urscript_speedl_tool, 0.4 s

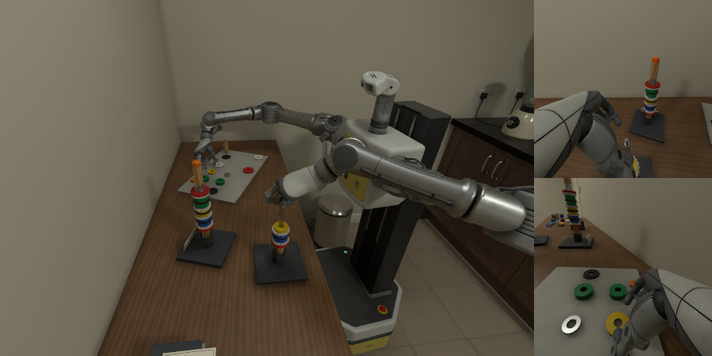R -277 667 1196, 39 87 -30, -61 0 -80, 27, tips 15 21 122, 17 81 123, 7 47 81, -11 43 71. L 50 437 610, -23 86 45, 89 0 45, 32, tips 14 -18 124, 16 -84 124, 7 -47 80, -11 -44 71. Base. Camera 710, 1 52 85, 100 -2 0

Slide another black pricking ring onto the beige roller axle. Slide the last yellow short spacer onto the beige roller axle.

speedl(in_tool([-0.002, 0.000, 0.000, 0.00, 0.00, 0.00]), a=5) # right
rq_move(188) # right
set_thumb([0.000, 0.000, 0.000]) # right
set_index([0.000, 0.000, 0.000]) # right
set_middle([0.000, 0.000, 0.000]) # right
set_ring([0.000, 0.000, 0.000]) # right
speedl(in_tool([0.187, -0.026, 0.103, 0.09, 0.00, -0.16]), a=5) # left
rq_move(177) # left
set_thumb([0.000, 0.000, 0.000]) # left
set_index([0.000, 0.000, 0.000]) # left
set_middle([0.000, 0.000, 0.000]) # left
set_ring([0.000, 0.000, 0.000]) # left
set_base([0.000, 0.000, 0.000])
